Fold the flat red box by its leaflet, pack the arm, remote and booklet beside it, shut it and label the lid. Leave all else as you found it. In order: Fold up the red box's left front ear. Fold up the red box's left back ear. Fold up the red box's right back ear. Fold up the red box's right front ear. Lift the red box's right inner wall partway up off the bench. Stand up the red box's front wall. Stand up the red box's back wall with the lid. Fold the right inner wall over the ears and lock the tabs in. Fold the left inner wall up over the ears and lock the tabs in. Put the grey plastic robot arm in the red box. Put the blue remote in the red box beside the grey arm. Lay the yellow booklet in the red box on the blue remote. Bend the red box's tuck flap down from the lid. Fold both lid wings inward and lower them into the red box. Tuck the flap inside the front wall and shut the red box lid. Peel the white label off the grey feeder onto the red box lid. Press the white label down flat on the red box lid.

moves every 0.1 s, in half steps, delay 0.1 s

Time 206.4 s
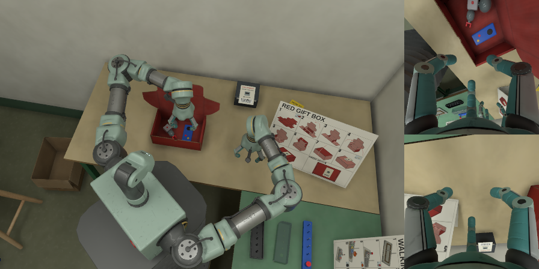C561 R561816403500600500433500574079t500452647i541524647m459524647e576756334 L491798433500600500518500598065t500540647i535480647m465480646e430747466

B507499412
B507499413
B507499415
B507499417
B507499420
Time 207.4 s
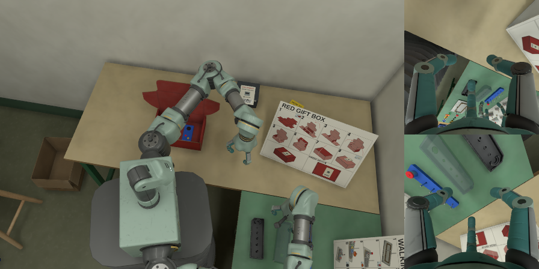C561 R592816333500600500485500599079t500452647i541524647m459524647e566756267 L550798396500600500569500572065t500540647i535480647m465480646e517747458

B504499450
B504499456
B503500463
B502500470
B502500478
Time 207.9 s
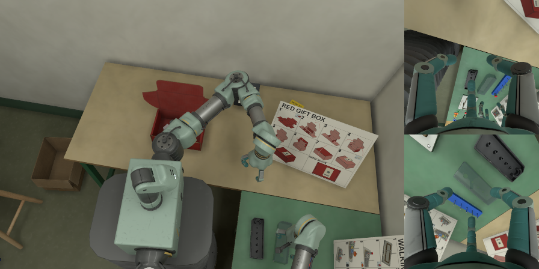C561 R593816308500600500504500600079t500452647i541524647m459524647e554756247 L563798378500600500582500558065t500540647i535480647m465480646e543747444

R496496500 B502500485
B501500493
B505504498
B515513500
B527524500
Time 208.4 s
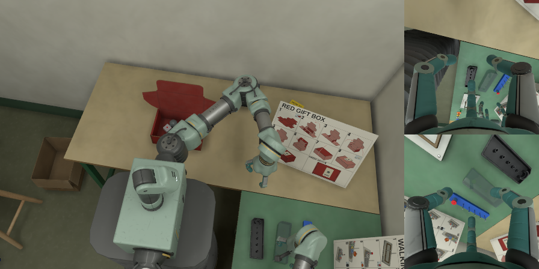C561 R592815303500600500508500600079t500452647i541524647m459524647e553756245 L565798375500600500584500555065t500540647i535480647m465480646e548747442

B535531500
B536532501
B531527501
B520517500
hold
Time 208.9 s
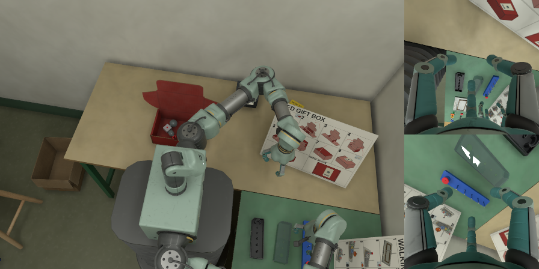C561 R612817317499600499507501600079t500452647i541524647m459524647e571756257 L585799388499600500583501555065t500540647i535480647m465480646e565747454

R485492491 L484490490 B500500500
B497497501
B492493501
R507504506
hold
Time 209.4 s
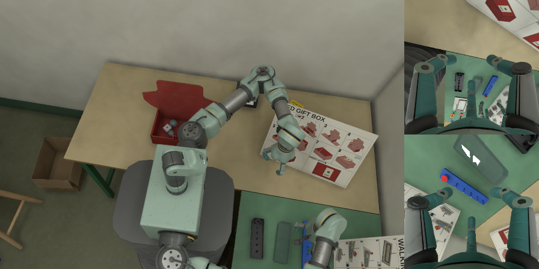C561 R610816317500600500507500600079t500452647i541524647m459524647e571756257 L583799388500600500583500555065t500540647i535480647m465480646e564747454

hold
L503500501
hold
hold
hold
